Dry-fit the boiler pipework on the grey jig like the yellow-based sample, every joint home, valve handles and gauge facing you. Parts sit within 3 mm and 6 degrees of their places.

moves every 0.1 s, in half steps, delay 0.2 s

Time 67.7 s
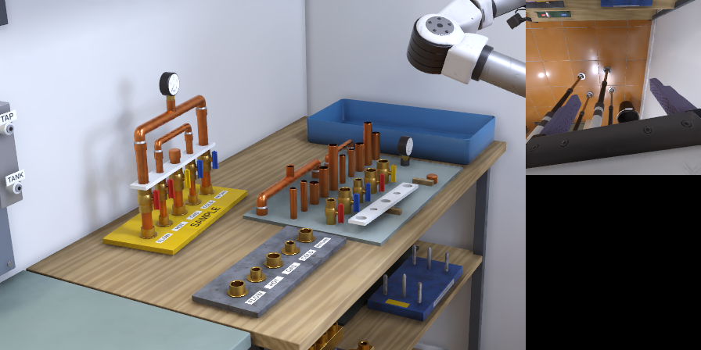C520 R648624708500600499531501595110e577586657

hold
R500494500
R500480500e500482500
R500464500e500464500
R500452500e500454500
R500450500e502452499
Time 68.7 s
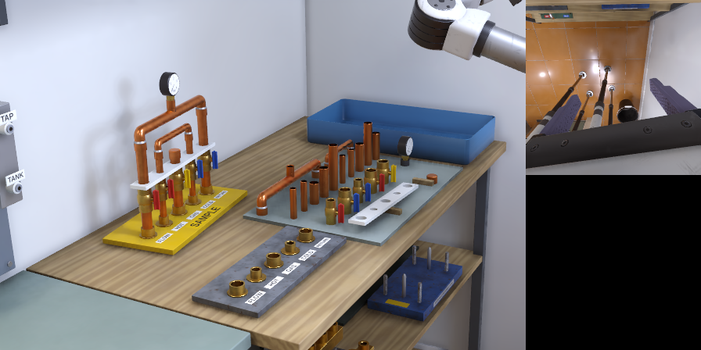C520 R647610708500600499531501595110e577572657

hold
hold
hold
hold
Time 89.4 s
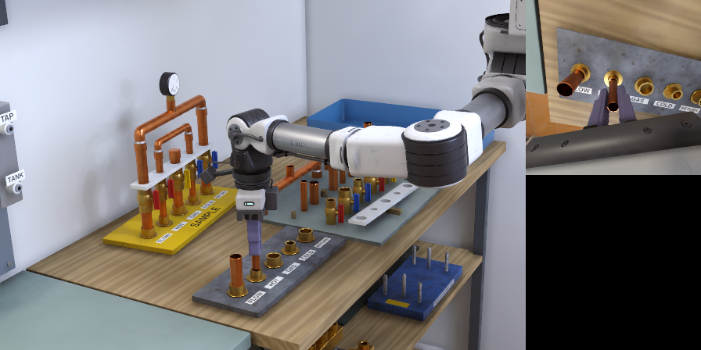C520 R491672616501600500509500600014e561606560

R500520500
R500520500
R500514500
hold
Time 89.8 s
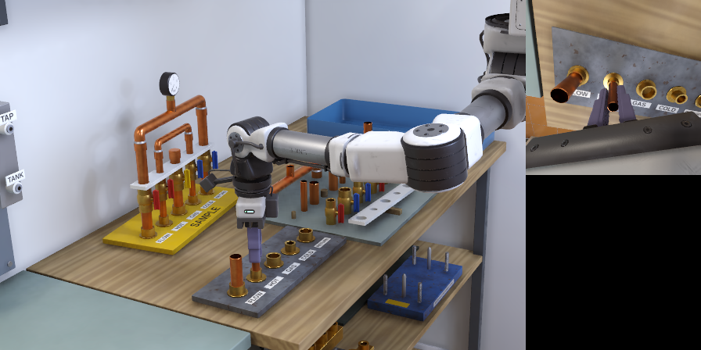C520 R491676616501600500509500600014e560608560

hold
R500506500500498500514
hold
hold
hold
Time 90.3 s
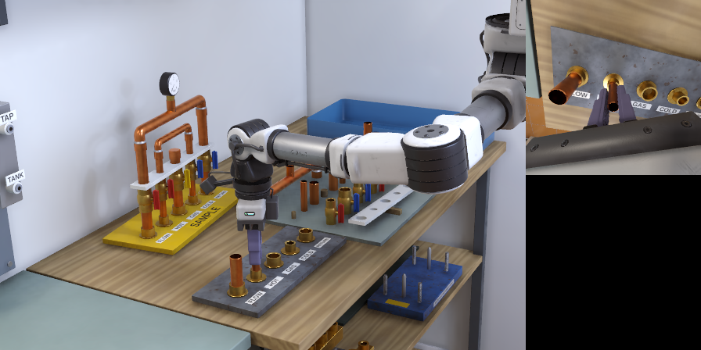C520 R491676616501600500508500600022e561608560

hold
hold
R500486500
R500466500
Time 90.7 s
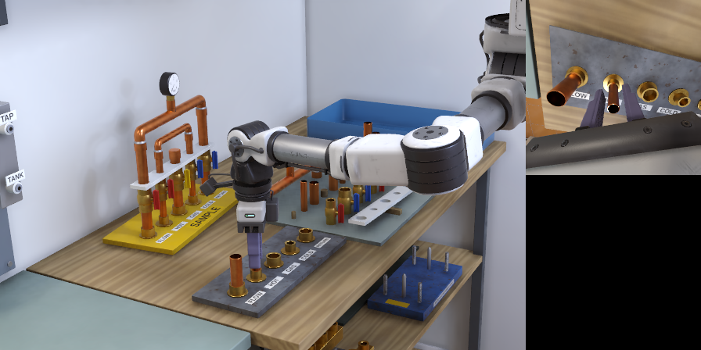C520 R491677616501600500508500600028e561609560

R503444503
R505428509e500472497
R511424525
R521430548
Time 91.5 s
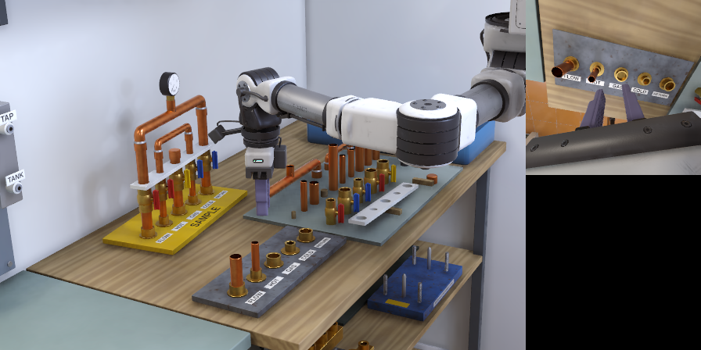C520 R498653633500600499509501600028e556598563

R545496599
R543500601
R543504601
R545504599e449504560
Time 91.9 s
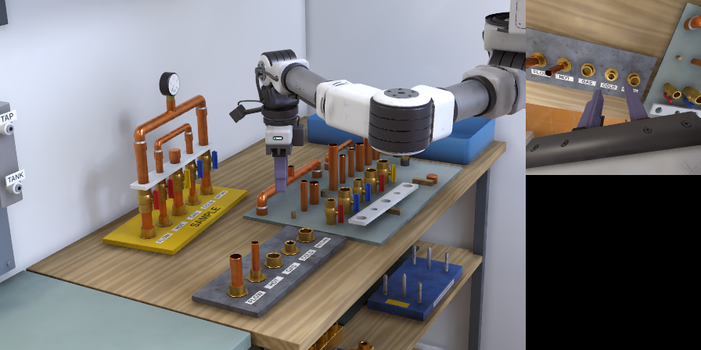C520 R506651652500600499509501600034e546596572

R543502598e449508569
R542502599
R543504601
R545504599
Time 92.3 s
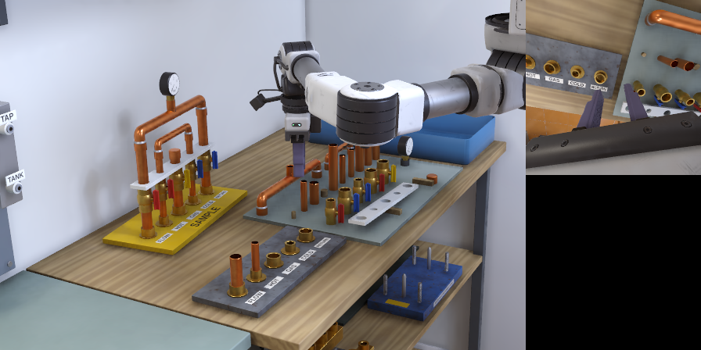C520 R515652673500600499509501600034e535596586

R543502598
R542502599
R542502599
R543502598
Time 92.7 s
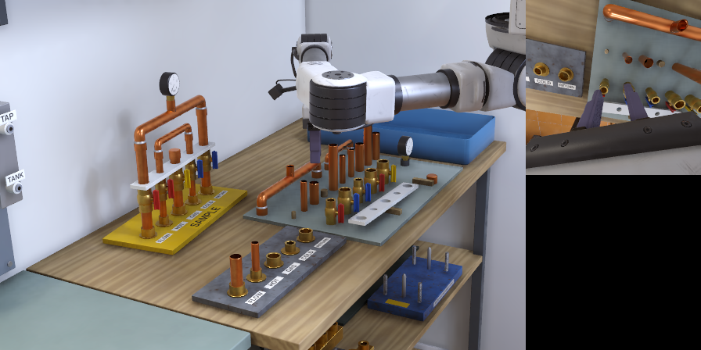C520 R524653695500600499509501600034e526596606

R543502598
R543502601e488510604
R543502601e495508606
R542504599
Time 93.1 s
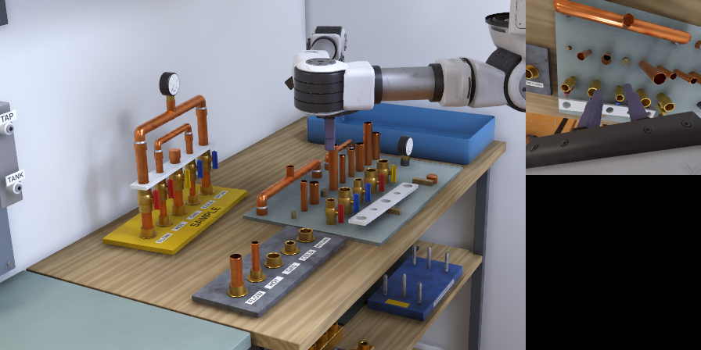C520 R534653719500600499509501600034e521596628

R542504599
R542504599
R543508598
R543516598
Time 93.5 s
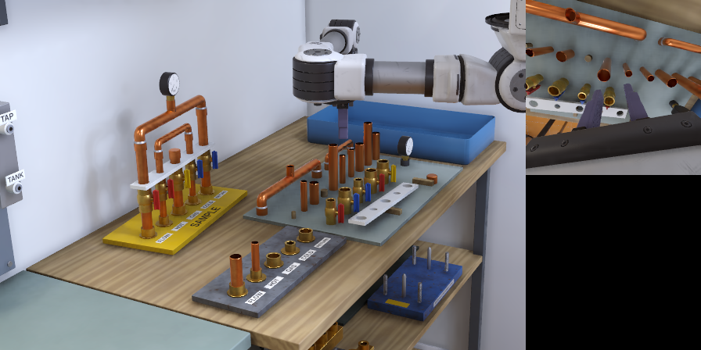C520 R543654741500600498509502600034e523596651

R539528590
R533540580
R523548557
R512548529
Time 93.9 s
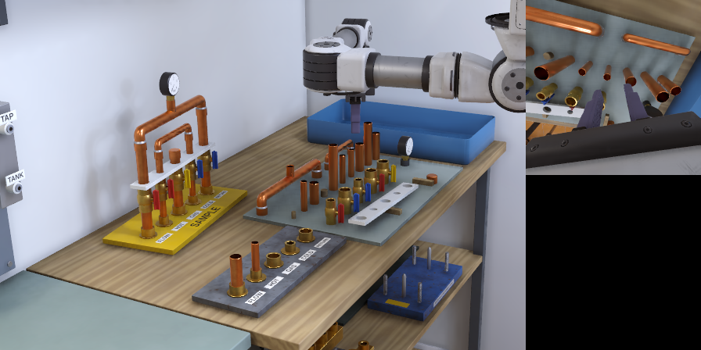C520 R551661759500600498509502600034e529598671

R502534509
R498516501
hold
hold
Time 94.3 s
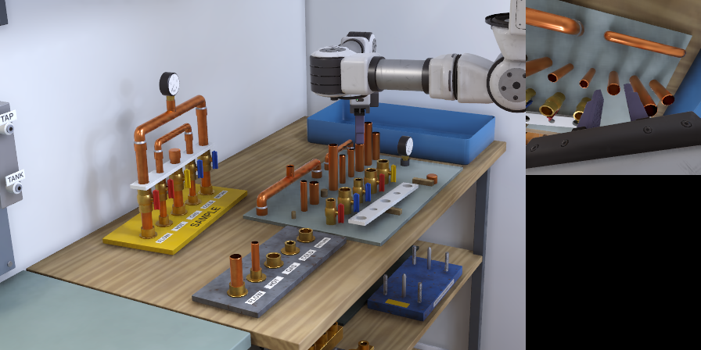C520 R552667761500600499509501600034e531602675

hold
hold
R501522502
R503542500
R502544499
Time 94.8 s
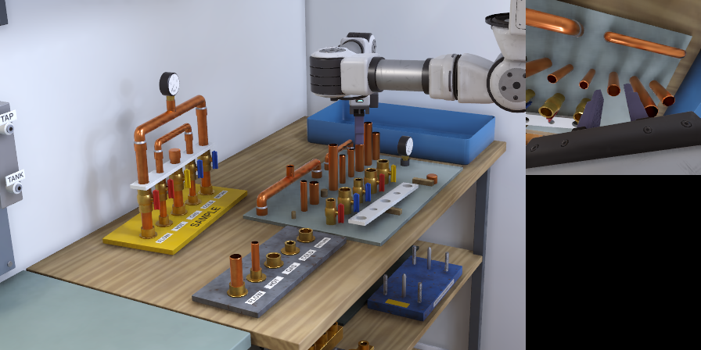C520 R552669761500600499509501600034e531603675

R500532500
R500516500
R500506500
hold
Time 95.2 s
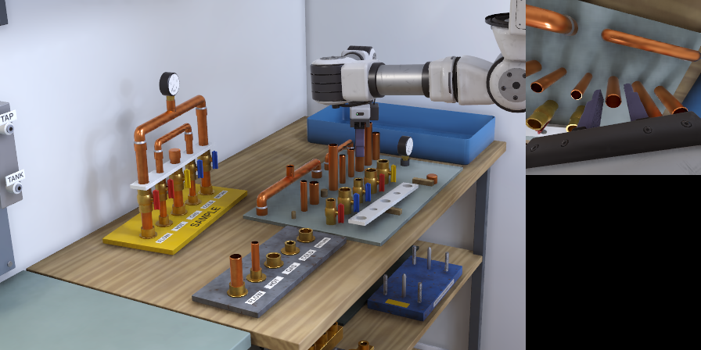C520 R552676761500600499509501600034e532606675

R500500500500500500466
hold
hold
hold
hold
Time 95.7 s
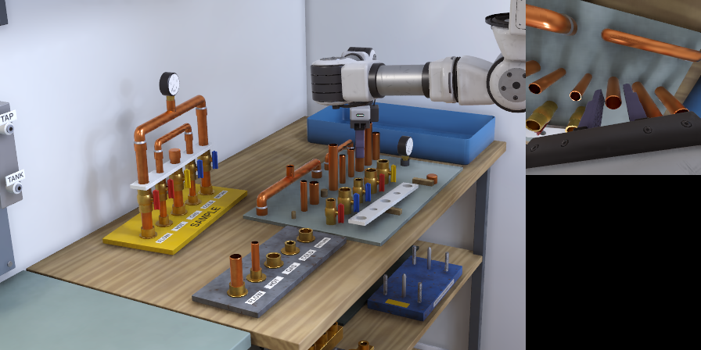C520 R552676761500600499509501600021e532606675

hold
R500488500
R500470500
R499444498e496480495
R498418494
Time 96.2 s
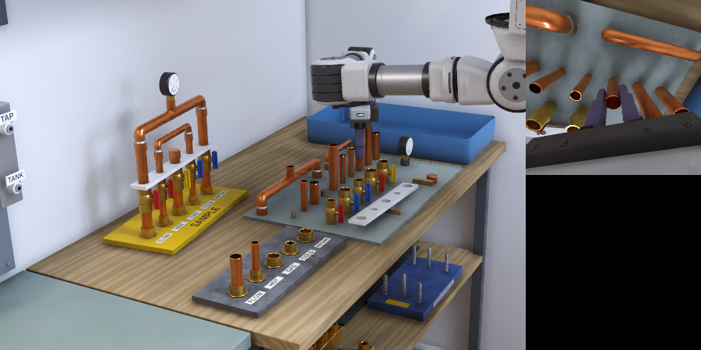C520 R552674761500600499509501600021e531605675

R494404487
R492402475
R485410462499500498500
R478426448
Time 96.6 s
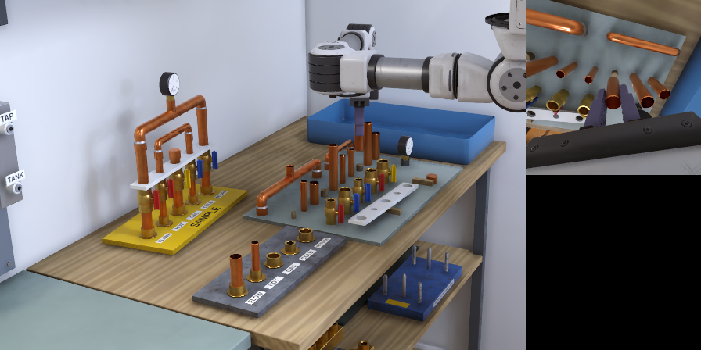C520 R551654758500600499509501600021e529596672

R472446432
R466466418
R462486408
R460502402
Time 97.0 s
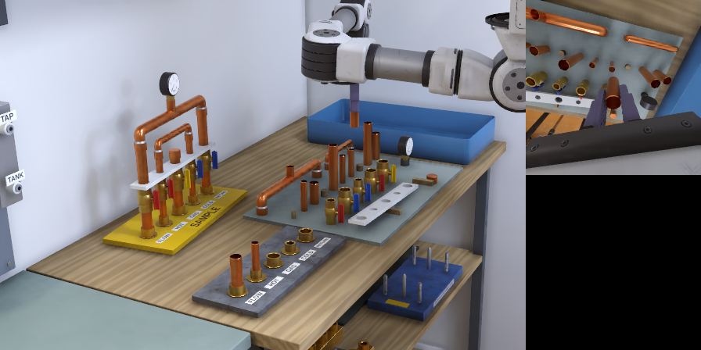C520 R546642747500600499509501600021e525590658

R458512398
R458518398e491520396
R457522399
R457522399
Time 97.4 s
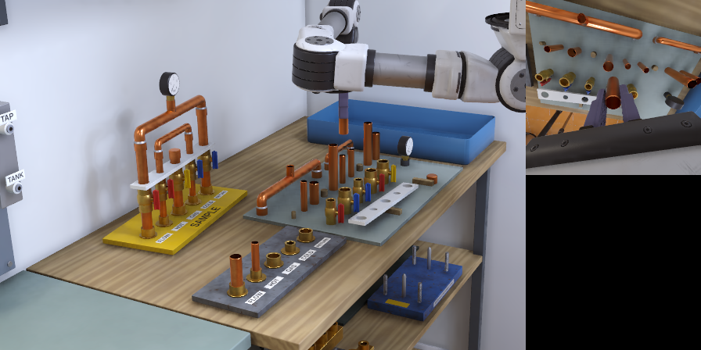C520 R536643723500600499509501600021e521592635

R458520398
R458520398
R457522399
R457522399
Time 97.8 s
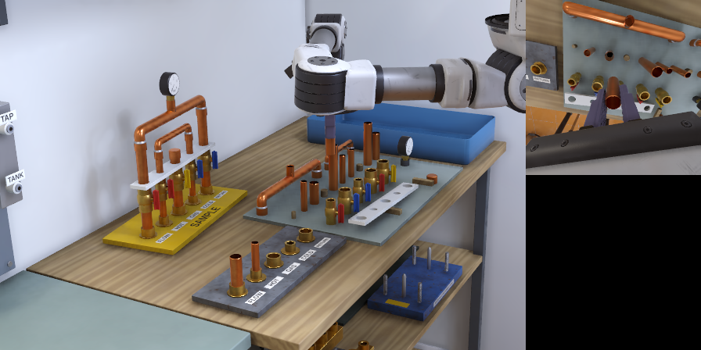C520 R528648701500600499509501600021e524595611

R458520401
R457518399
R457520399
R458522398e550520421
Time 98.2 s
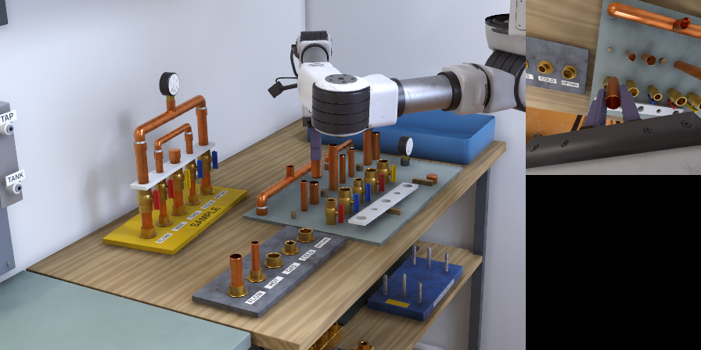C520 R520652682501600499509501600021e532598591

R458520401
R457520399
R457522399
R457522399
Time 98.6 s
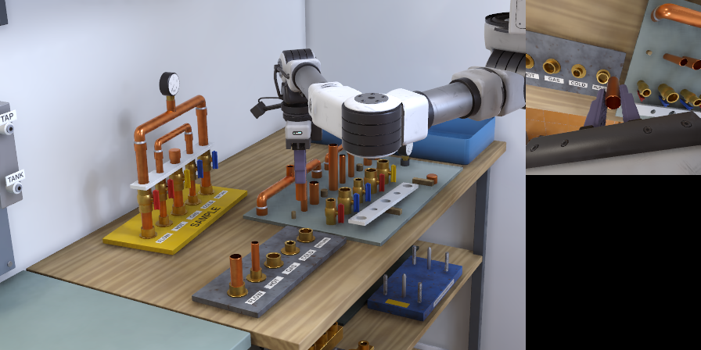C520 R511656660501600499509501600021e544601574

R458522401
R462524408e547516459
R469526429e533518474
R480526456e518514487
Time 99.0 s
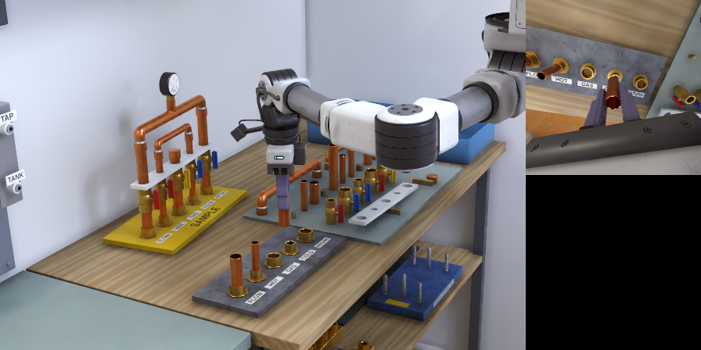C520 R503661638501600499509500600021e555603564

R490520480e511506491
hold
hold
hold
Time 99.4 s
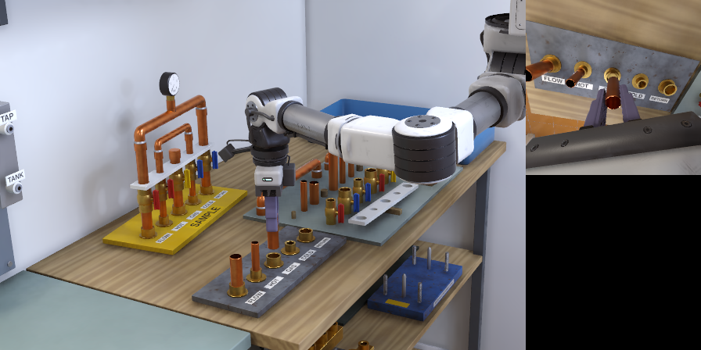C520 R499666630501600499509501600021e557605562

hold
R501510502
R501520502
R500520500
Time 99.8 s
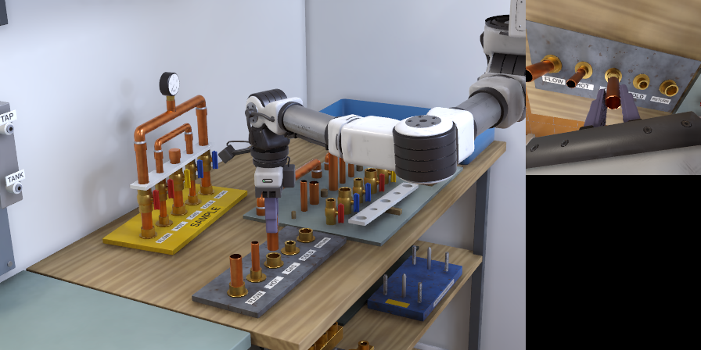C520 R499666630501600499509501600021e557605562

R499514498
R502514499
R502516499
R500520500
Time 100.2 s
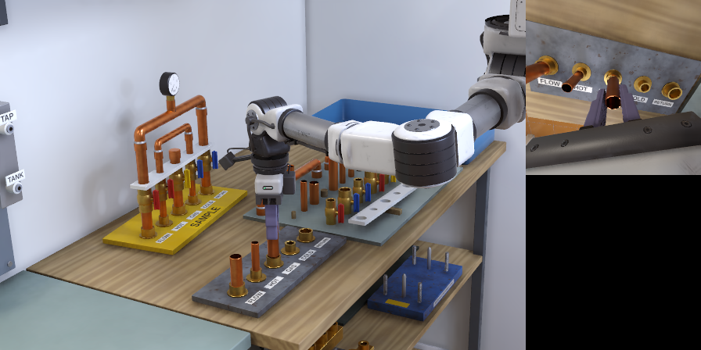C520 R499671630501600499509501600021e557607562

R500520500
R500514500
hold
hold
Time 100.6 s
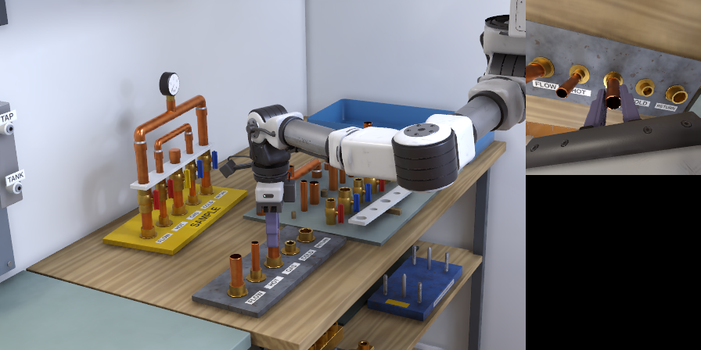C520 R499674630501600499509501600021e557609562

R500506500500500500514
hold
hold
hold
hold
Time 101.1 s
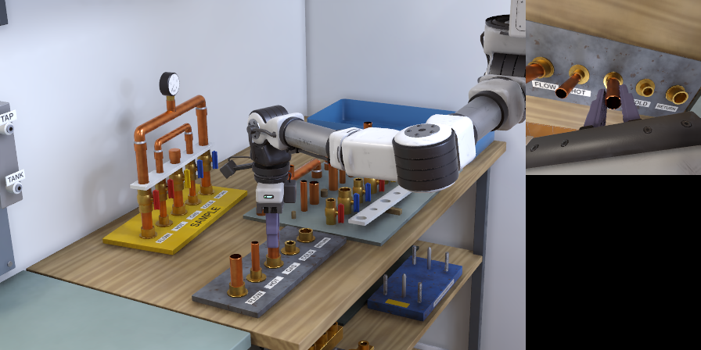C520 R499674630501600499509501600026e558609562

hold
R500488500
R500468500
R501448502
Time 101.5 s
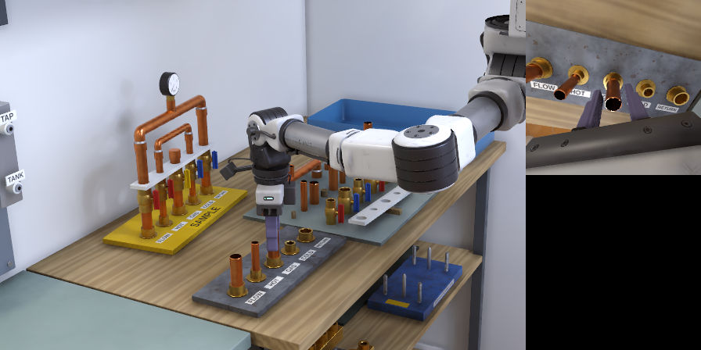C520 R499674630501600499509501600035e558608562

R501434507
R506432522
R512440540e479478516
R516454561500500500492
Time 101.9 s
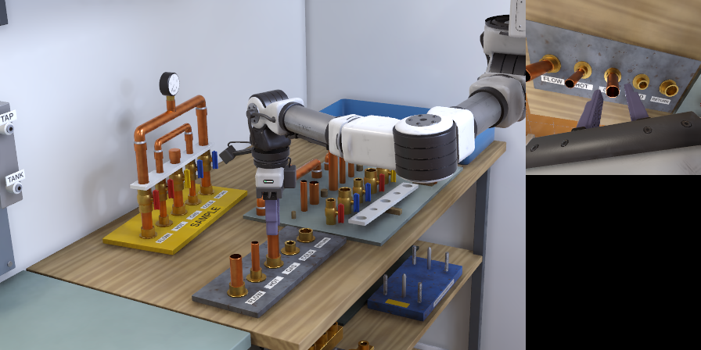C520 R499662631501600499509501600035e556602562

R520470581
R524488594
R523502599
R525512601
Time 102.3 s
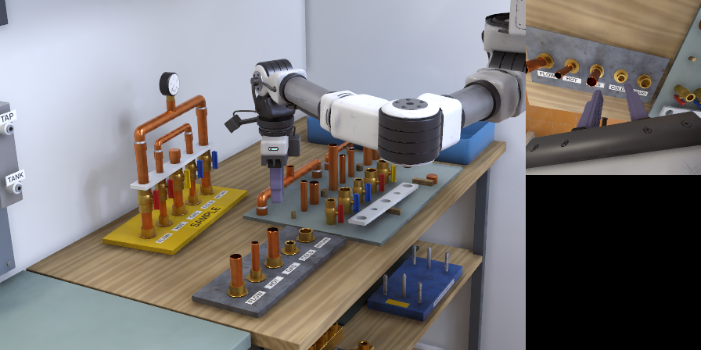C520 R504654648500600499509501600027e547599570

R526516599
R525520598
R524522596e454518572
R525522598502500499500
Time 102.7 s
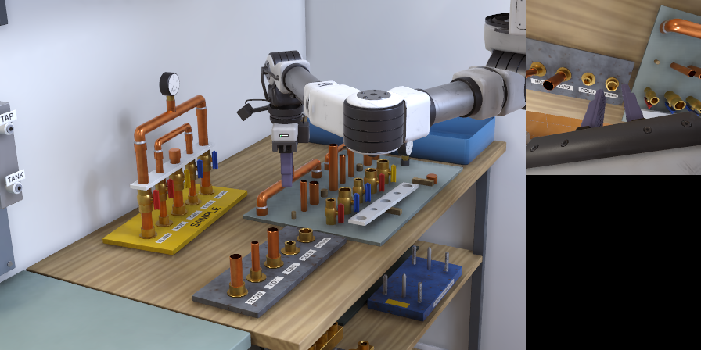C520 R508656667500600499509501600027e536599584

R525522598
R522524592
R522526582
R517524562
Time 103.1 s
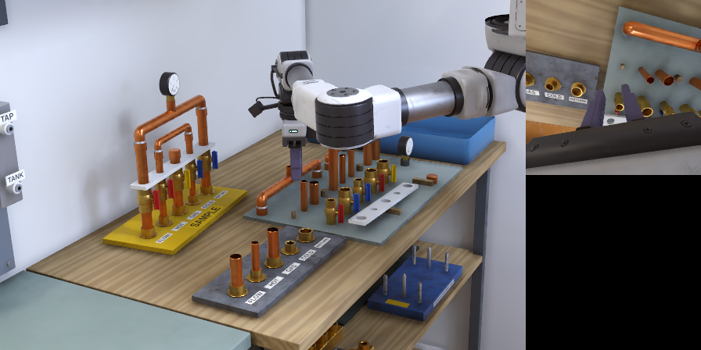C520 R513661688501600499509501600027e527603602

R508524536
R502520514
R501510504
hold
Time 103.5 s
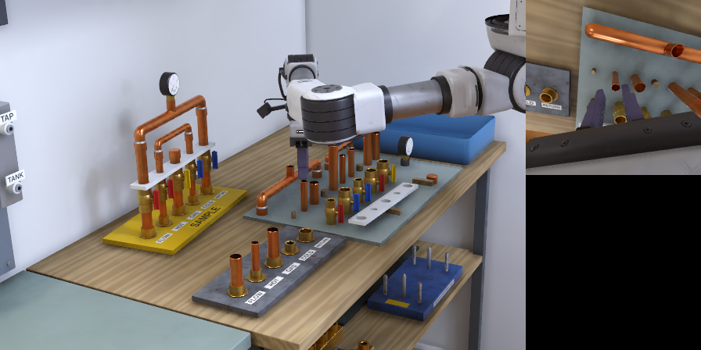C520 R516667699501600499509501600027e525605610

hold
hold
R499526498
R500550500
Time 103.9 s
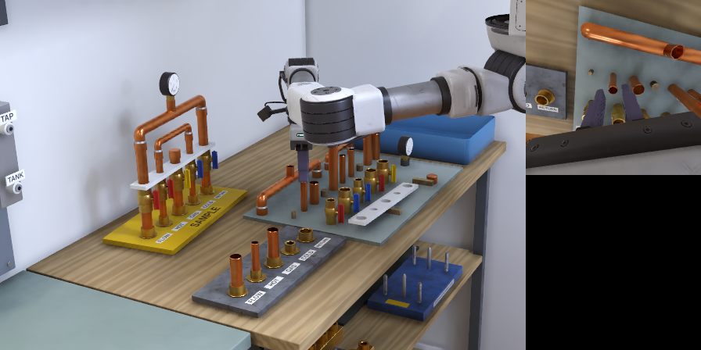C520 R516667699501600499509501600027e525605610

R500552500
R500538500e504528502
R500522500e503516500
R500508500e501506502
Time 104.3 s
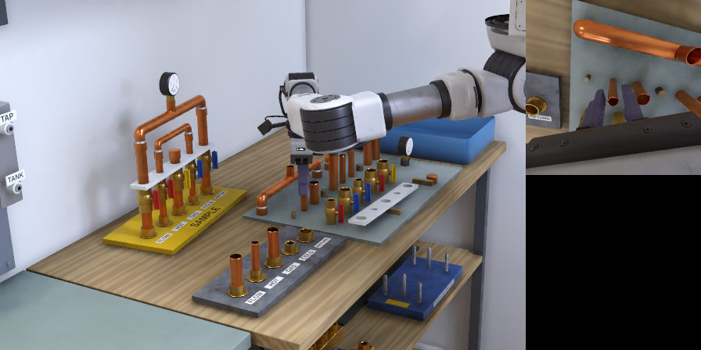C520 R516677699501600499509501600027e525610611

hold
R500498500500500500473
hold
hold
hold
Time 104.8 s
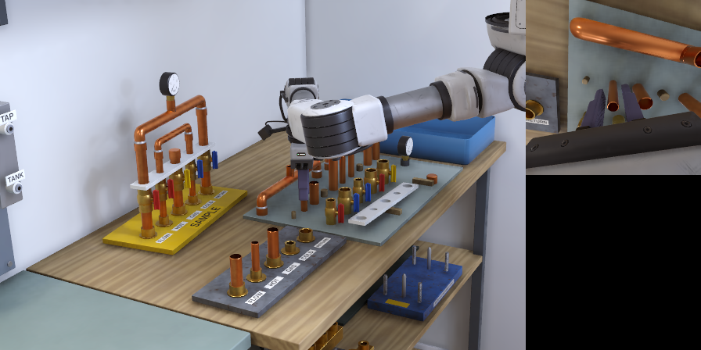C520 R516678699501600499509501600026e525611611

hold
hold
R500498500
R500484500
R500468497
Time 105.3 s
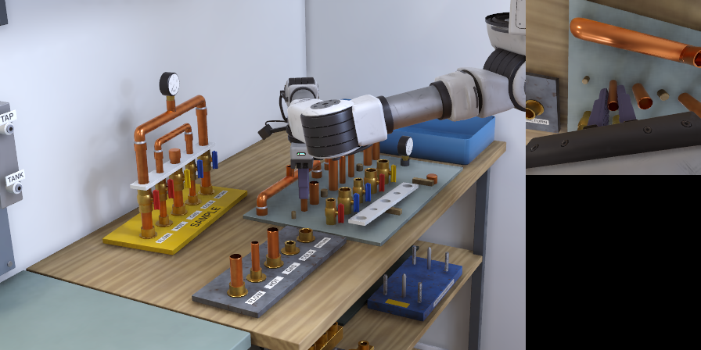C520 R516678699501600499509501600014e525611611

R498464486
R495470470
R490476443
R487480418
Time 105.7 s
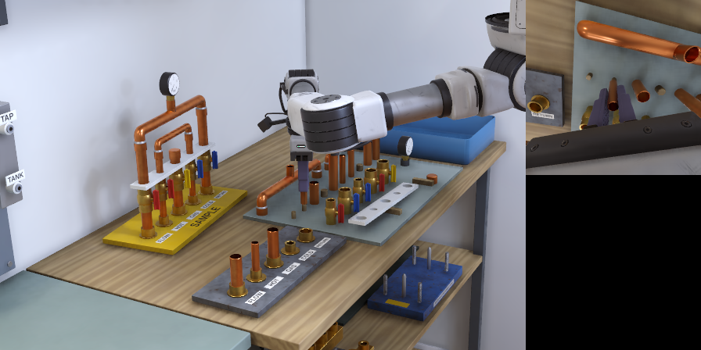C520 R515672697501600499509501600014e526607607

R486484406
R484488403e539492418
R482490401e545494418
R482492401e549494422
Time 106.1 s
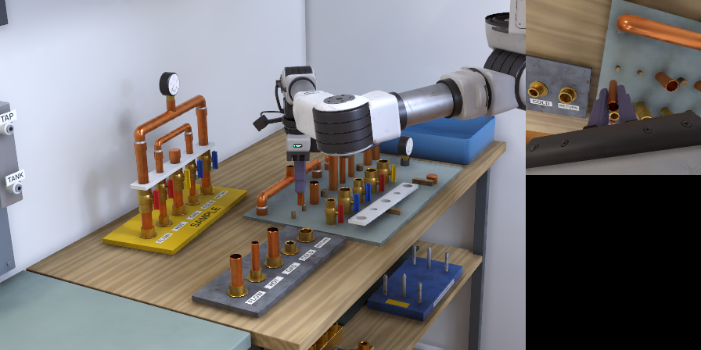C520 R513667680500600500509500600014e533605590

R484492403e553492424
R485494404e554490431
R485498410e552496441
R487502421
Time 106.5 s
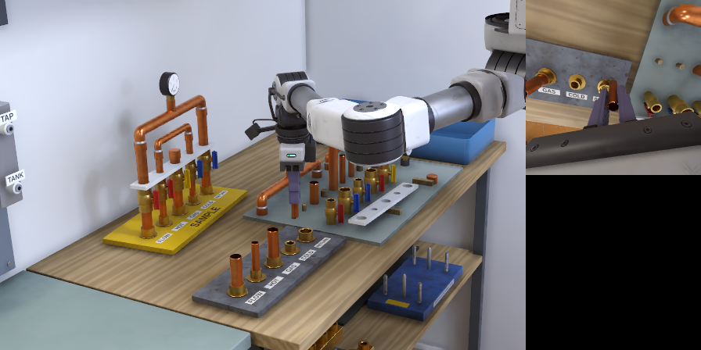C520 R509666656501600500509500600014e544603574

R491510447
R495516473
R496512490
hold
